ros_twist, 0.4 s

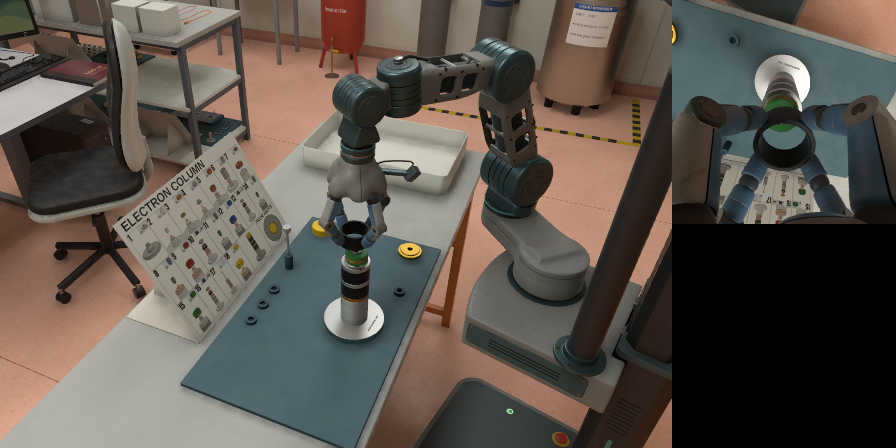R 365 264 261, 1 1 -100, 28 96 1, 51, tips 0 -35 157, 36 0 157, 0 35 157, -35 0 157. Camera -106 949 890, 48 -64 -59, -80 -60 0

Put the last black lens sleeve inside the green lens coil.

twist: {linear: {x: -0.002, y: -0.007, z: -0.033}, angular: {x: 0.00, y: 0.00, z: 0.00}}
gripper: {position: 0.036}
thumb: {thumb_x: 0.000, thumb_y: 0.000, thumb_z: 0.000}
index: {index_x: 0.000, index_y: 0.000, index_z: 0.000}
middle: {middle_x: 0.000, middle_y: 0.000, middle_z: 0.000}
ring: {ring_x: 0.000, ring_y: 0.000, ring_z: 0.000}
